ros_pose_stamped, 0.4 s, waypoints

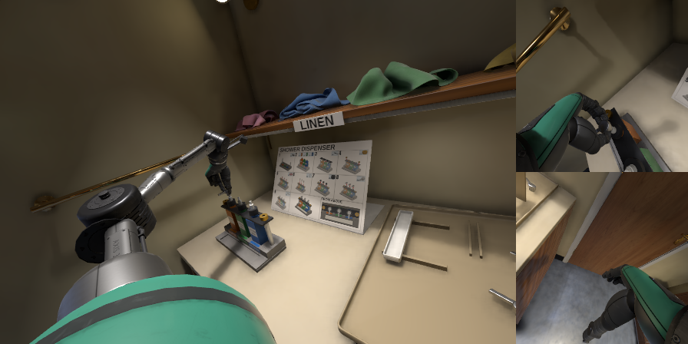R 448 -217 94, 0 0 -100, 100 1 0, 96, tips 15 -12 123, 21 106 124, 4 106 125, -13 107 122, -28 104 102. L 290 807 204, 0 0 -100, 17 -99 1, 17, tips 15 -31 123, 23 -63 125, 7 -63 125, -10 -43 56, -22 -42 51. Base. Head 67 9. Camera 175 85 440, 32 91 -27, 88 -39 -27
right_pose: {position: {x: 0.4479, y: -0.2173, z: 0.0936}, orientation: {x: -0.704, y: -0.710, z: 0.000, w: 0.000}}
right_gripper: {position: 0.0960}
right_thumb: {thumb_x: 0.0150, thumb_y: -0.0120, thumb_z: 0.1231}
right_index: {index_x: 0.0211, index_y: 0.1056, index_z: 0.1242}
right_middle: {middle_x: 0.0040, middle_y: 0.1063, middle_z: 0.1253}
right_ring: {ring_x: -0.0125, ring_y: 0.1067, ring_z: 0.1216}
right_little: {little_x: -0.0281, little_y: 0.1044, little_z: 0.1022}
left_pose: {position: {x: 0.2902, y: 0.8070, z: 0.2037}, orientation: {x: 0.996, y: 0.084, z: 0.002, w: 0.002}}
left_gripper: {position: 0.0171}
left_thumb: {thumb_x: 0.0147, thumb_y: -0.0308, thumb_z: 0.1235}
left_index: {index_x: 0.0231, index_y: -0.0628, index_z: 0.1247}
left_middle: {middle_x: 0.0069, middle_y: -0.0629, middle_z: 0.1247}
left_ring: {ring_x: -0.0100, ring_y: -0.0426, ring_z: 0.0560}
left_little: {little_x: -0.0218, little_y: -0.0421, little_z: 0.0510}
base: {forward: 0.0000, left: 0.0000, turn_left: 0.000}
head: {pan: 1.169, tilt: 0.166}

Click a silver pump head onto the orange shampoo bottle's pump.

right_pose: {position: {x: 0.4474, y: -0.2168, z: 0.0934}, orientation: {x: -0.707, y: -0.707, z: 0.000, w: 0.000}}
left_pose: {position: {x: 0.2906, y: 0.8077, z: 0.2021}, orientation: {x: 0.996, y: 0.084, z: 0.002, w: 0.003}}
left_gripper: {position: 0.0024}
left_thumb: {thumb_x: 0.0177, thumb_y: -0.0554, thumb_z: 0.1138}
left_index: {index_x: 0.0211, index_y: -0.0498, index_z: 0.1199}
left_middle: {middle_x: 0.0062, middle_y: -0.0507, middle_z: 0.1196}
left_ring: {ring_x: -0.0100, ring_y: -0.0422, ring_z: 0.0561}
left_little: {little_x: -0.0212, little_y: -0.0417, little_z: 0.0512}
base: {forward: -0.0002, left: 0.0001, turn_left: 0.001}
head: {pan: 1.168, tilt: 0.166}
